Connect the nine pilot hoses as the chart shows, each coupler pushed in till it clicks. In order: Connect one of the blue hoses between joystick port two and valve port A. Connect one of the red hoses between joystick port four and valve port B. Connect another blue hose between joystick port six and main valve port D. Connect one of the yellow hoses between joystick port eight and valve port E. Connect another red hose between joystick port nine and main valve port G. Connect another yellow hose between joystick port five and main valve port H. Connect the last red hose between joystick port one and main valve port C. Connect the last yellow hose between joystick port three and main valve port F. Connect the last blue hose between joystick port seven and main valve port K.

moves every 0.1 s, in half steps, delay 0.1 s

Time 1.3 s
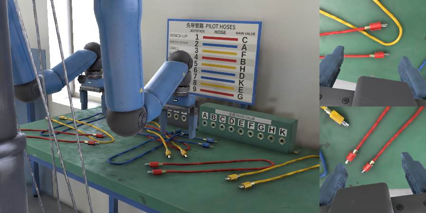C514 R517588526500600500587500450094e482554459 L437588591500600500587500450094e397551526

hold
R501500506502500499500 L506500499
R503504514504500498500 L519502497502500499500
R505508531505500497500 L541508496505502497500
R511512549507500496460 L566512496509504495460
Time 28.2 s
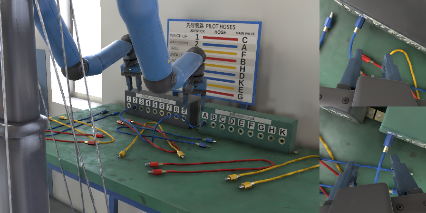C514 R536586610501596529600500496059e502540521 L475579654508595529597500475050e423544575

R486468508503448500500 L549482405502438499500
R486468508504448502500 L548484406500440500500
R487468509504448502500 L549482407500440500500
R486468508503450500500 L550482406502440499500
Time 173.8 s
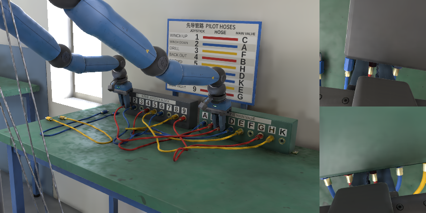C514 R564606602515597520579500439017e499529543 L459607682514597520579500439017e402536614

R522500526503498498500 L525500527502502496500
R516500518 L517500517
R510498510 L509498508
R501498502 L502498499505500496500
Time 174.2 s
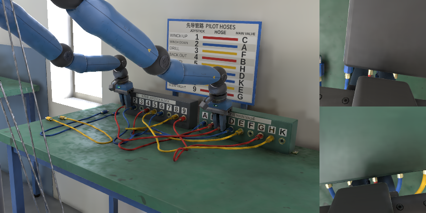C514 R565606603515597519579500439017e497534541 L460607683514597519579500439017e400539612

R498498497 L499498496
R496496495 L497496492
R496496495503500498500 L497496492
hold
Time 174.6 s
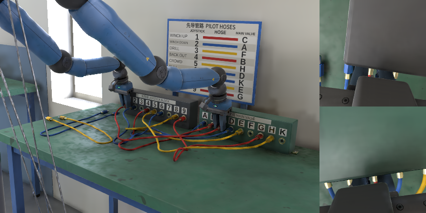C514 R565606603516597520579500439017e494538539 L460607683515597520579500439017e399542610

hold
R498496497502500499517 L498496494502500499517
R499496498 L499496496
hold
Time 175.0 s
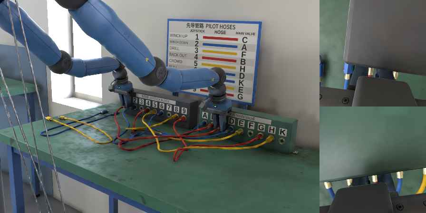C514 R565606603516597521579500439017e494537539 L460607683515597521579500439017e399541610

hold
L498498497
hold
hold
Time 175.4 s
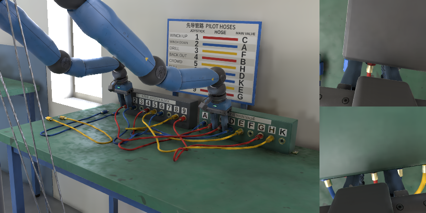C514 R564606602516596521579500439034e494538539 L460606682516596521579500439034e398542609

hold
hold
hold
hold
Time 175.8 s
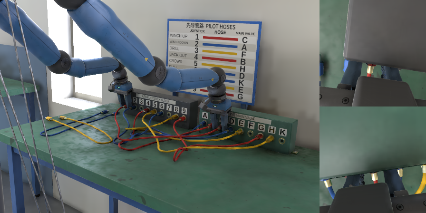C514 R564606602516596521579500439034e494538539 L460607682516596521579500439034e398542610

hold
hold
R499490498 L499488498
R496476495 L496476495
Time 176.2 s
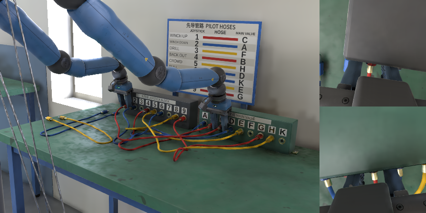C514 R564606602516596521579500439034e494538539 L460606682516596521579500439034e398542609

R494454492 L493454490
R489434488 L491434487
R482424489500496500500 L487424482500498500500
R472424493500492500500 L486424478500494500500
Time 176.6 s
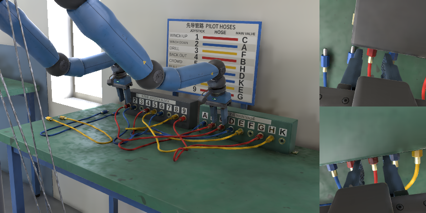C514 R563594600517596521579500439034e491542536 L458595680516596521579500439034e396545607

R452440503498484501500 L481440471500486500500
R432460515498474501526 L478460464498478501526
R413480527500466500500 L474482455498468501500
R400494533500460500500 L470494450500462500500
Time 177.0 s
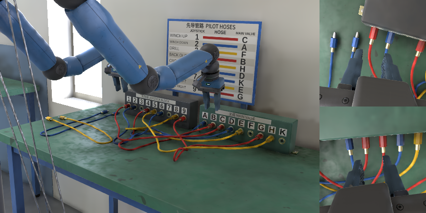C514 R550583602513596523588499452034e484547535 L454583673513596523587500450035e394550601

R393500537498456501500 L471500447500462500500
R391498538498456501500 L471500447497462500500
R393500537500456500500 L471500447497462500500
R394502535501456502500 L471500447500460500500
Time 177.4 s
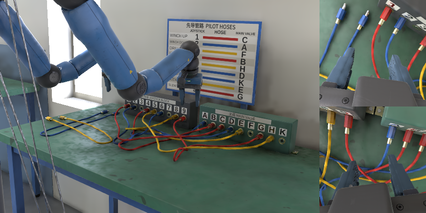C514 R527582610505597526599499483060e474552536 L447583661506597525598499478060e390556593

R393500534500456503500 L471502447500460500500
R393500534498456501500 L471500447498462501500
R393500534500456500500 L472500449502464499500
R393500534500456500500 L472500449504464495500
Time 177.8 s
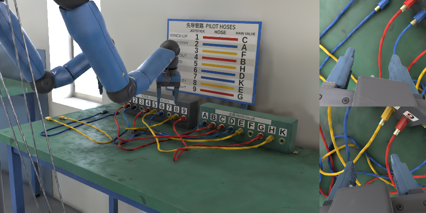C514 R503583618496597525598499518060e466554538 L441583649499596526600499508060e386560585

R393502534498456501500 L474502447506464491500
R395502533500456503500 L475504449507464490500
R404506531501460502500 L476508453506468491500
R417510526500466500500 L479510458504472492500
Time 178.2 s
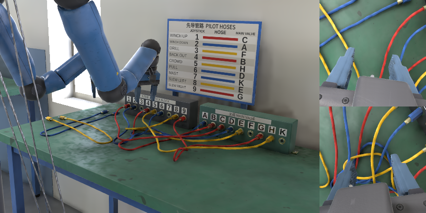C514 R479583625487597522587500549060e459553542 L435583638497595531593491535060e379564577

R440508519500474500500 L486508471502480493500
R462506513501484502500 L491506482501488494500
R484504505 L496504491
R496502501500498500500
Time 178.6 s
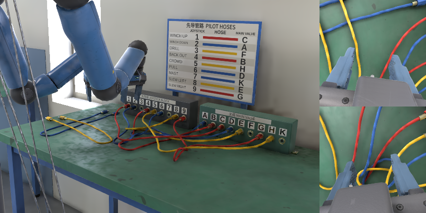C514 R468585629484597520577500563060e456553544 L432585632498595532587486547060e375566573

hold
hold
hold
hold
hold
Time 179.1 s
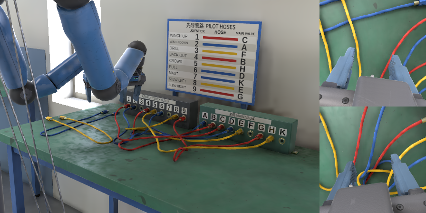C514 R467585629484597520577500564060e456553544 L432585632498595532588487546060e375566573

R502498499
hold
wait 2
R499500498 B500501504
B501503516
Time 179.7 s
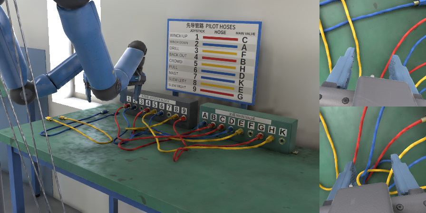C514 R468585629484597520577500564060e456553544 L432585632498595532588487546060e374566573

B501506533
B501508548
B501510558
B502511564
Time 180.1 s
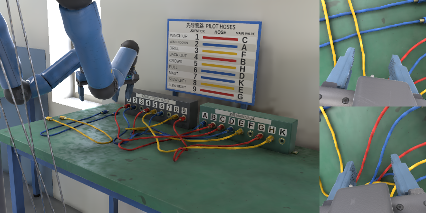C514 R452585639482597518569500572060e448553556 L416585638494595532582487556060e364566573

B502511564
B501510558
B501508548
B501506535
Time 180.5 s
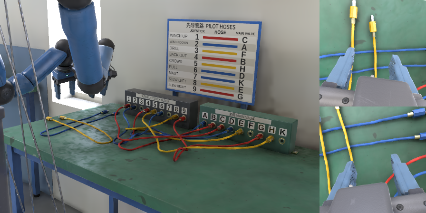C514 R423585653479597514554500584060e436553569 L388585645488595530570487570060e350566571

L503498497 B500503518
hold
hold
hold
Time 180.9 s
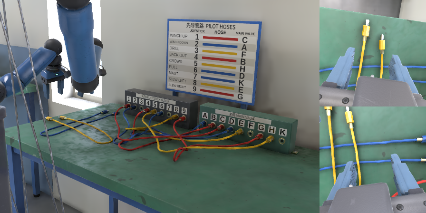C514 R415585655478597513550500586060e434553571 L381585646487595529566486574060e347566571

hold
hold
L496502501500500500474
L496506501
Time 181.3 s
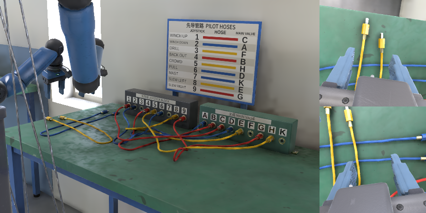C514 R416585655478597513550500586060e434553571 L381585646487595529566487574060e347566570

L495514504498500501500
L492528507494500502500
L484542511493500504500
L479554514493500504500
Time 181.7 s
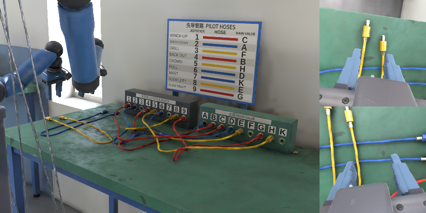C514 R416585655478597513550500586060e434553571 L379590647486595527566489574034e347566571

L477560515491500505500
L477562515491500505500
L479558512493502504500
L484554509495502504500
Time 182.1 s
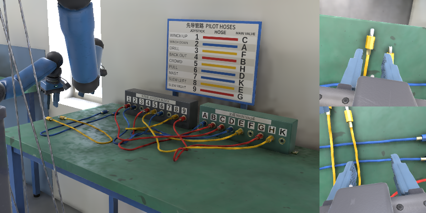C514 R416585655478597513550500586060e434553571 L374604650482596520567497574034e346566572

L492548507496500501500
L497540503
L498532501
L500522500
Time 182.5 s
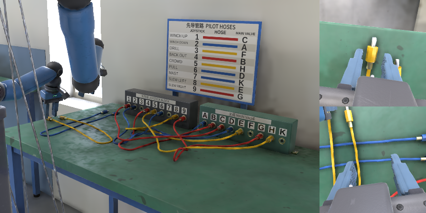C514 R416585655478597513550500586060e434553571 L373614652481597518567500574034e345566572

L500514500
L500506500
hold
hold
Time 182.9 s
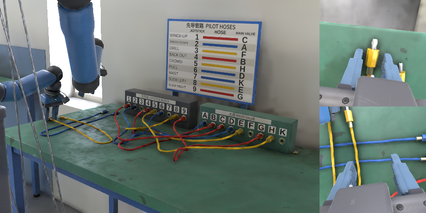C514 R416585655478597513550500586060e434553571 L373617652481597518567499574034e345566571

L500500500500500500466
hold
hold
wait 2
L500500500
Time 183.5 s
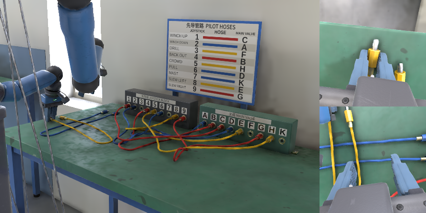C514 R416585655478597513550500586060e434553571 L372617652481597518567499574018e345566571

hold
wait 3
R491504498 L500496500501500498500
R482512495 L498490501507500494500
R464524490500498500500 L496484501516500485500
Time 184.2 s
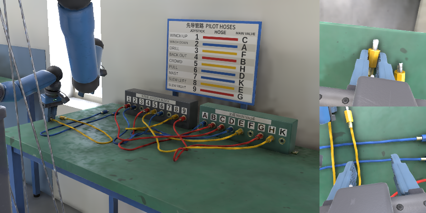C514 R414586655478597513550500586060e433553571 L373616652483597519567497574017e344566570

R449534488500498500480 L494480500526500476500
R439540484500498500500 L492482500537500469500
R439538484500496500500 L492484500540500465500
R453530489 L494486500531500472500
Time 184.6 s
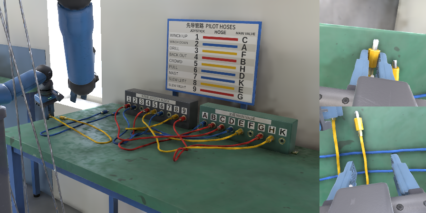C514 R403594652478597512549500587060e429555567 L371613652502592540564468570017e335569554

R469520494 L496492501522500481500
R484512496 L498498501
L500498500503500497500
hold
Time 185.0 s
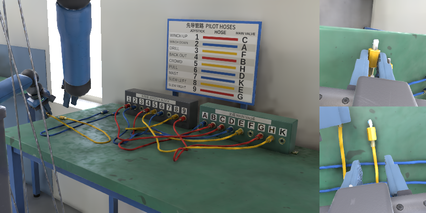C514 R397598650478597512548500588040e427555566 L370611652512585552559452565017e333568548

L500500500
hold
R500498500
hold
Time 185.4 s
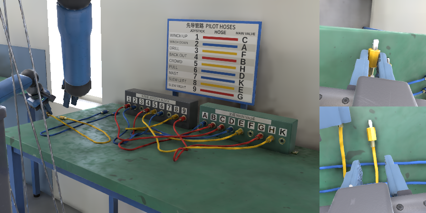C514 R397598650478597512548500588040e427555567 L370611652513585552559451565017e333568548

hold
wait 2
R500500500500500500494
R496504501
R491510505
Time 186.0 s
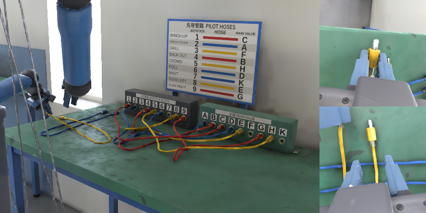C514 R397598651478597512548500588040e427555567 L370611652513585552559451565017e333568548

R480518510502502499500
R472526517
R468534520500504500500
R468540520
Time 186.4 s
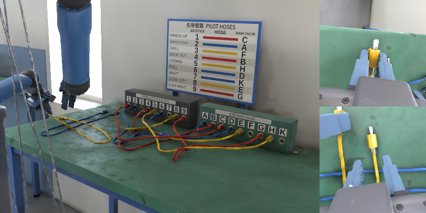C514 R392603654478597513549500587034e424553569 L370611652512585552559452565017e333568548

R475540514500502500500
R484538509
R493534504502502501500
R498530501
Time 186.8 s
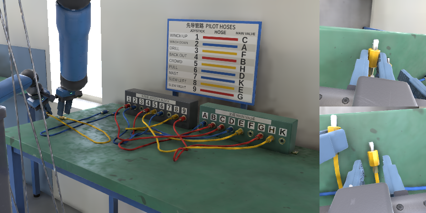C514 R387612657478597513550500586034e422551572 L370611652513585552559452565017e333568548

R500524500500500500500
R500514500
hold
R500502500
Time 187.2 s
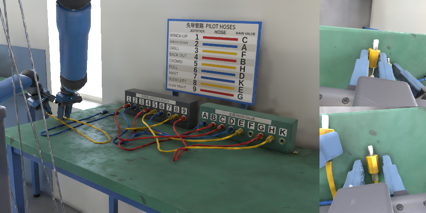C514 R387616657478597513551500586034e422551572 L370611652513585552559452565017e333568548

R500500500500500500466
hold
R500502500
hold
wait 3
